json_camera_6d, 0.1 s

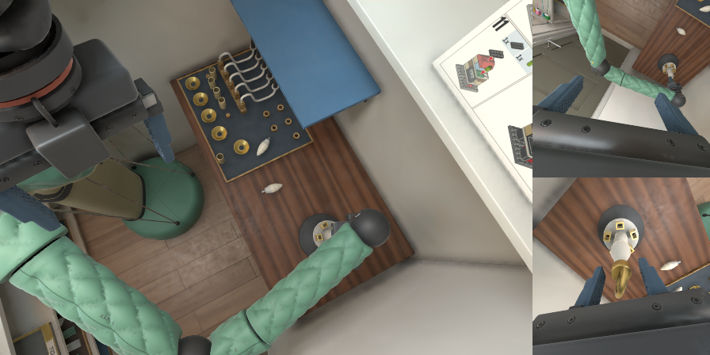R 233 165 878, -3 24 97, -100 3 -3, 52. L -154 3 287, -5 51 86, 77 -54 36, 110. Base. Camera 1215, 2 -24 -97
{"right": {"position": [0.233, 0.165, 0.878], "rotation": [0.037, 0.971, -0.236, -0.999, 0.029, -0.034], "gripper": 0.052}, "left": {"position": [-0.154, 0.003, 0.287], "rotation": [-0.642, -0.675, 0.363, 0.766, -0.536, 0.357], "gripper": 0.110}, "base": [0.000, 0.000, 0.000]}

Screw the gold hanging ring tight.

{"right": {"position": [0.234, 0.164, 0.880], "rotation": [0.120, 0.964, -0.238, -0.992, 0.109, -0.055], "gripper": 0.021}, "left": {"position": [-0.152, 0.001, 0.287], "rotation": [-0.642, -0.675, 0.363, 0.765, -0.535, 0.359], "gripper": 0.110}, "base": [0.000, 0.000, 0.000]}
